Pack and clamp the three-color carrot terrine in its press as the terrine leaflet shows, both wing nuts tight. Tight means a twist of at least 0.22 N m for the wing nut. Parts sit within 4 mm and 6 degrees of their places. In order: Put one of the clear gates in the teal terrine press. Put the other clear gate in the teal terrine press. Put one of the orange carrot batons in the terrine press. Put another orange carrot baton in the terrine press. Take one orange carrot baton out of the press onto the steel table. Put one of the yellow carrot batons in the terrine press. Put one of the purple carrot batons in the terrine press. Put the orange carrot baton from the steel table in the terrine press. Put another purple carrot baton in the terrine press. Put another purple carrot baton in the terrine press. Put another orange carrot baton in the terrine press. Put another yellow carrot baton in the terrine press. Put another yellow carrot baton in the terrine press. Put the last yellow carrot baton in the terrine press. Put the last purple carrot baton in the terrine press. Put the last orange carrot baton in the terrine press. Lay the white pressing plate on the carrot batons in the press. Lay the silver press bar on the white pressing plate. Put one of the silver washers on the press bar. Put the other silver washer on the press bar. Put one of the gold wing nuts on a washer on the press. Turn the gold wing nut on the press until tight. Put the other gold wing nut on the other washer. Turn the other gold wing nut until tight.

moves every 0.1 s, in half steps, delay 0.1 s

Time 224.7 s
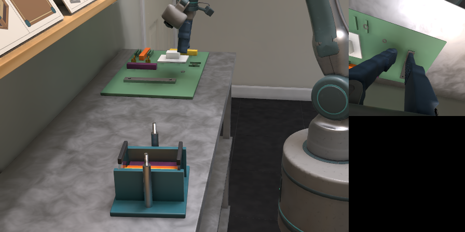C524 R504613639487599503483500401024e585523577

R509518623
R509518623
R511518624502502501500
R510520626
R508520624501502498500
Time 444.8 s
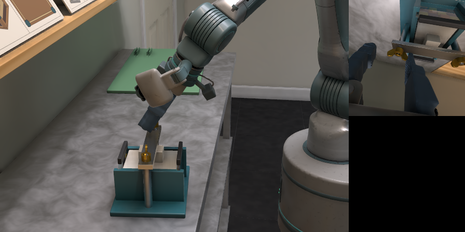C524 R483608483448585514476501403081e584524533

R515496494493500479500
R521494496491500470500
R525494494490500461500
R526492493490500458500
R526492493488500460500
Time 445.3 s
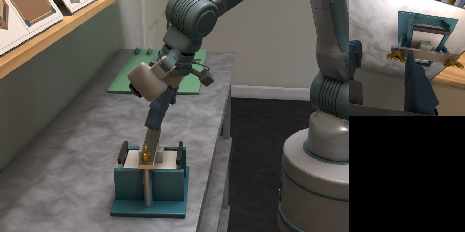C524 R487607481471595508476500403090e580525533

R528492494488500460500
R524492499491500467500
R515494504495500478500
R509496517497500488500
R503498525
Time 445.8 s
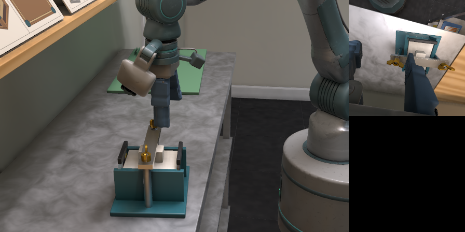C524 R492606480499600500476500403090e572529531

R501498521
hold
hold
hold
R472496503500492500500
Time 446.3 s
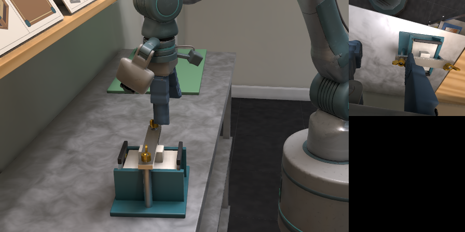C524 R492606484500600500476500403090e572528533

R443496508500482500500
R439500525500480500500
R461500543500480500500
R498496550499478502500
R531496545500478503500
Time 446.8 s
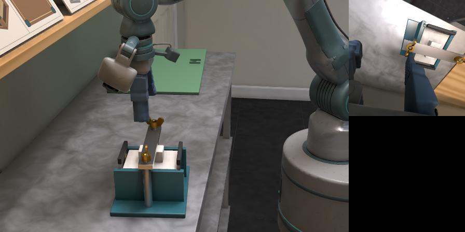C524 R480606489500600500492500400090e564532532

R557496528502478501500
R569496504501478498500
R557498477500478500500
R534498461500480500500
R499498453501480498500
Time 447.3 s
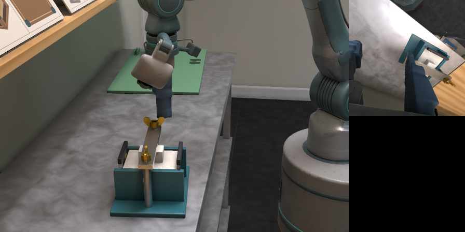C524 R493606491499600500513500401090e575526537

R465498457501478498500
R443500472500478500500
R437498496497478500500
R452498525497480500500
R478496547499480502500
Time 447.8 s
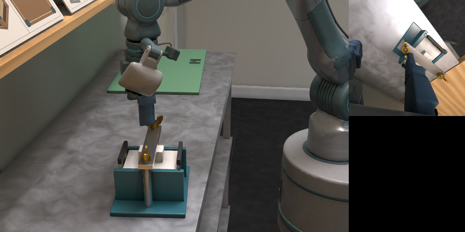C524 R482606485501600500533500405090e565532531

R513496554500480503500
R543496549500478500500
R561496526500478500500
R561498500500480500500
R544498471500480500500
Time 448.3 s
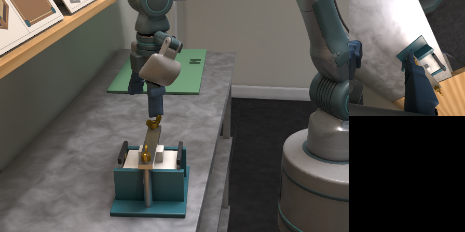C524 R489606494500600499551500414090e572528537

R516498451501478498500
R482498445501478498500
R457498451500478500500
R443498475499480502500
R446500503499480502500
